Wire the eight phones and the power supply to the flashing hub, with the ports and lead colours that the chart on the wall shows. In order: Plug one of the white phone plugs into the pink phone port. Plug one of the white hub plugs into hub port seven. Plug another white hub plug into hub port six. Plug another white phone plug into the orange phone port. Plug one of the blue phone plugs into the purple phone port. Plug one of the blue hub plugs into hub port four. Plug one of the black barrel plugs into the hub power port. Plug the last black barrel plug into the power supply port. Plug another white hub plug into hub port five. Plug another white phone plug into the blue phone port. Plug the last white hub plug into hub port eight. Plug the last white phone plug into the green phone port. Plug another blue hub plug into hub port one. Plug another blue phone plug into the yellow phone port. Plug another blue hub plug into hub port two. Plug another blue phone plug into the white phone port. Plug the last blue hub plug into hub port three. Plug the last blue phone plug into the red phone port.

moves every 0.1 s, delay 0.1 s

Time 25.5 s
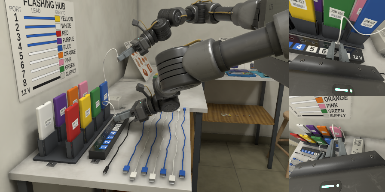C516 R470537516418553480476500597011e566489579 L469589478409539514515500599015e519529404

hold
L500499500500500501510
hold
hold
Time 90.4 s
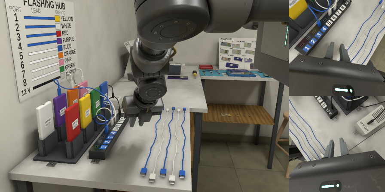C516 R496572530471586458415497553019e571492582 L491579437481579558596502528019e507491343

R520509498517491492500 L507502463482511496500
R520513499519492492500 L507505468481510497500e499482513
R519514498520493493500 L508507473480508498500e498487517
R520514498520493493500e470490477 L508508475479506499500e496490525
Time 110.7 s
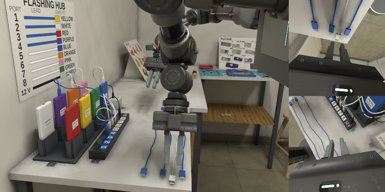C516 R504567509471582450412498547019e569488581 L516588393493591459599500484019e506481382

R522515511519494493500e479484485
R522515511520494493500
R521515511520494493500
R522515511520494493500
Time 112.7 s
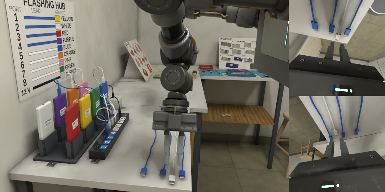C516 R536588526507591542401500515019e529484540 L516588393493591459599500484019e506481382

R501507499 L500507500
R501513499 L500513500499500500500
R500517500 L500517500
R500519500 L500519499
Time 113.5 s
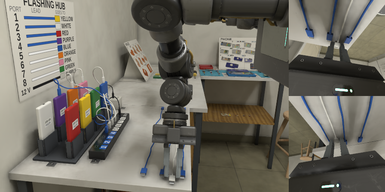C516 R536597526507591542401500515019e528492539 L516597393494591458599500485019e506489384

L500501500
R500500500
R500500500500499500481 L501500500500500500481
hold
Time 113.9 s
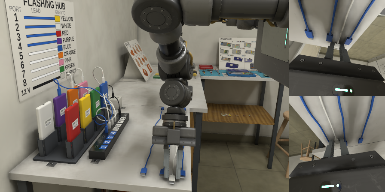C516 R536598526507591542401500515019e528493539 L516598393494591458599500485019e506490384

hold
hold
hold
hold
R500497499 L500497500
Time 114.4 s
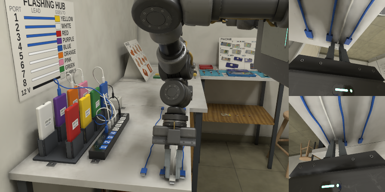C516 R536598526506591542401500514011e528493539 L516598393494591458599500485015e506490384

R500494499499501501500 L500494500501500500500
R500489497497501501500 L500489502504500500500
R500485495494502501500 L501485505507499499500
R498481492489503502500 L501481508511498498500
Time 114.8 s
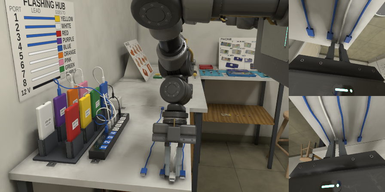C516 R536595525506592540401500515011e528491540 L516595393494592461599500485015e506488383

R496479490485504503500 L501480510515497498500
R493478489482505504500 L499482514518495500500
R489477489481506505500 L498485517519493501500
R483475491481509506500 L495488518519491502500e502491460
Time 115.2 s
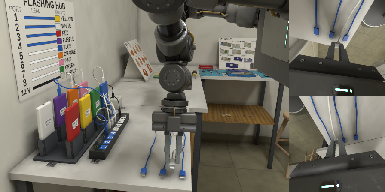C516 R534587521504598521402499521011e537483552 L516588398496598479600502490015e505481370

R479475493482510507500e539495540 L494491519519490504500e503496463
R476474494483511507500e538500536 L492493519519490505500e503501466
R476475495483511507500 L492495520519489505500
R475474495483512508500 L491494519519489505500
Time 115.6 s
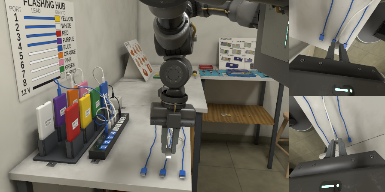C516 R526577518496600497406497534011e551480567 L514584405492600503600507504015e506479356

R475474494483511508500 L492494519518489506500
R474473494483511508500 L492494519518489506500
R474473495483511508500 L492493520518489505500
R473474494484512508500 L490493519518488505500
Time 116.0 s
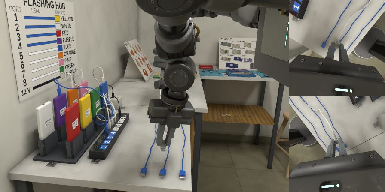C516 R516567516484596476412497548011e563481577 L510582412483595525597512522015e507483345

R471475492486513509500 L491493518518488506500
R469477490488514510500 L491493518519488506500
R467479488489515510500 L491493518519489506500
R466480486490516511500e498499498 L490492518519489506500
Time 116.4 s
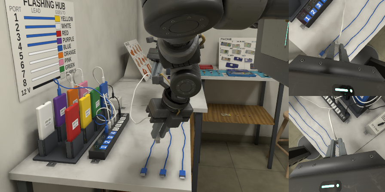C516 R505557513468587464423497563011e570482581 L507579420471585543591511540015e510491336

R465481485492517511500e492500496 L491492518518489506500
R465481485493517512500e489500494 L490491518518489506500e510534482
R464481485493517512500 L490491518518489506500
R464481486493517512500 L489493521517488506500
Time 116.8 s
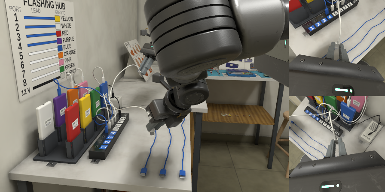C516 R492550508448577464439495579011e567482579 L503576427457571557583507555015e513503329

R464481486492517512500 L487494525515487506500
R465481486492516512500 L484496534512486506500
R466482487493516511500 L481497541509485505500
R469483489494515510500 L478499550506484505500
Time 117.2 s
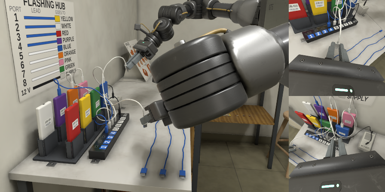C516 R478543502430565471459496591011e561483575 L497574437442556559572501569015e516519329

R473485490494514509500 L476500555505483505500
R480489493496510507500e485499488 L476501558504482505500
R487492495497507505500e490496491 L476501558503482505500
Re494498495 L477501558502482505500
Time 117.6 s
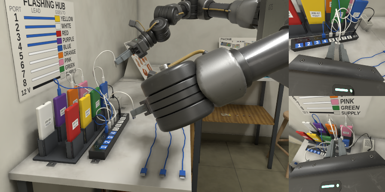C516 R468538499419555479474499597011e553484570 L488575457427549547554500584015e512531353

L477501556502482505500
R500500500 L477504550502482504500
L477507542502483503500
L479510530502485502500
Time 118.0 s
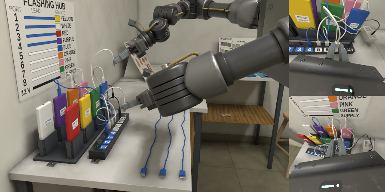C516 R467537499418553480476500597011e552483568 L478576477415544529533500595015e514535382

L482510521501487501500
L487508512500491500500
L492506508500494500500
L496503504
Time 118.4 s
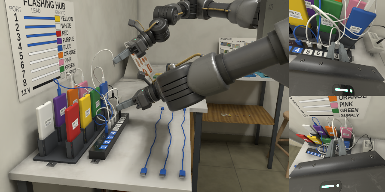C516 R467537498418554480476500597011e552483568 L472580484411543515517499599015e521538399

hold
hold
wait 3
L500500501
hold
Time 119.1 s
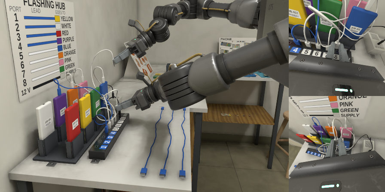C516 R467537498418554480476500597011e552483568 L471580484411543514516499599015e522538401

hold
hold
L500503502
L500506504499499500500
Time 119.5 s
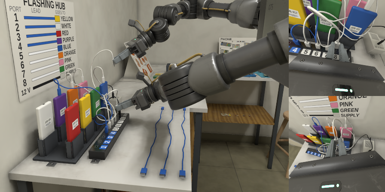C516 R467537498418554480476500597011e552483568 L471580485411543514516499599015e522538401

L500509505
L500510504
L500510502
L500509501
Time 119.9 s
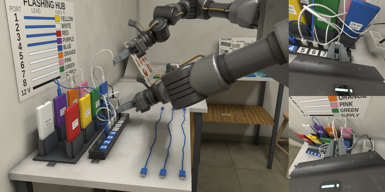C516 R467537498418554480476500597011e552483568 L471584487411543513515500599015e524539404

L500508500
L500508500
L500508499
L500509499
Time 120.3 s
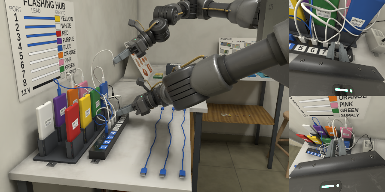C516 R467537498418554480476500597011e552483568 L471587487410543513515500599015e525540405

L500511500
L500513500
hold
hold
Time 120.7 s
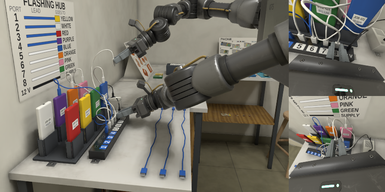C516 R468537498418553480476500597011e552483568 L471589487410541513514500599015e525540406

L500505500
L500503500
L500502500
hold
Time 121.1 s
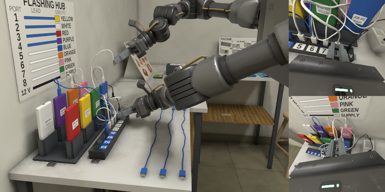C516 R467537498418554480476500597011e552483568 L471589487410542513514500599015e525540406

hold
L500500500
L500498500
hold
hold
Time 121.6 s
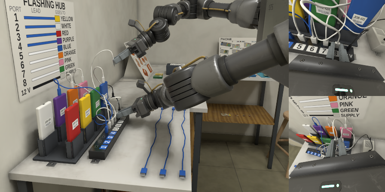C516 R467537498418554480476500597011e552483568 L471589487411543513515500599015e525541406

hold
L500499500500500501510
hold
hold
hold
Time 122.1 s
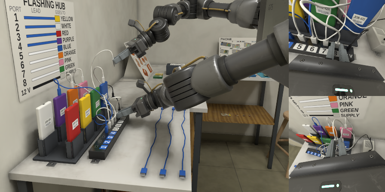C516 R467537498418554480476500597011e552483568 L471589487411543513515500599015e525541406

hold
hold
hold
hold
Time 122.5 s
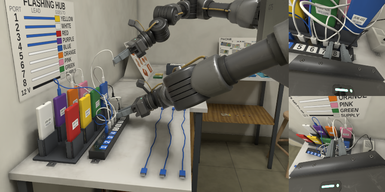C516 R467537498418554480476500597011e552483568 L471588487410543513515500599025e525540406

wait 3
L501500499
hold
L500501499
hold
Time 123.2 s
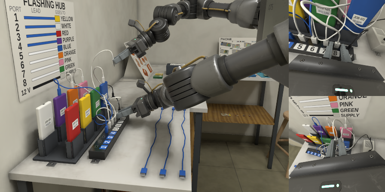C516 R467537498418554480476500597011e552483568 L471589486410542513515500599025e525540406

hold
hold
L504497499
L508495498
L513491496500501500500
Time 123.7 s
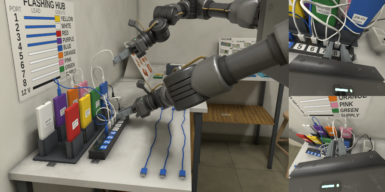C516 R467537498418554480476500597011e552483568 L471589486410542513515500599025e525540406

L517490493500502500500
R499500497500501501500 L519488488500505500500
R497502494500502501500 L518489483500509499500
R494505485500504503500 L513491475500513499500
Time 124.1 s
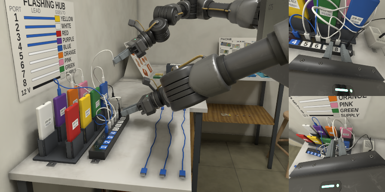C516 R467537498418553480477500597011e551483568 L477585484411542516518500598025e522539401

R490508477500507504500 L508493469500516499500
R485511469499510506500 L505495464500519499500
R482513465499513507500 L504496463500520499500e478470444
R481516466500515507500 L505497463498520497500e483472443
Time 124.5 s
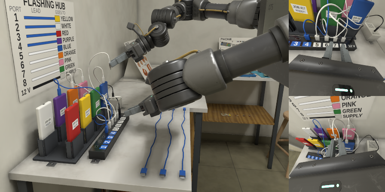C516 R464540491414549487485500599011e543485560 L481582474416543533537500593025e513533383

R481516471500516505500 L505497465497519496500e490478444
R481514480500515503500 L505496466494518495500e495481444
R484512487500514502500 L505496467493518494500e498480446
R489509493501511501500 L505496467492518493500e499475452
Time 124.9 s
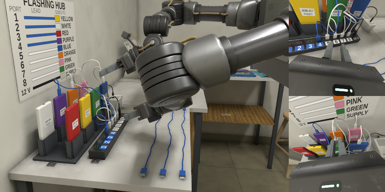C516 R456546479410543503504500600011e528491538 L483581460429548551559501581025e509523362

R493507497500508500500 L505497467491518492500e500471457
R496503499500504500500 L506497466490517492500e500466462
L506497466490517492500
L507497466490517492500
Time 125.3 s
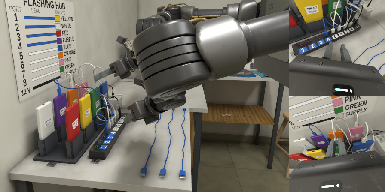C516 R453549477411543514515500599011e523496528 L485579447447560559576503565025e509513345

L506496466491517492500
L505496469492515492500
L504497473493513493500
L503498480494510495500
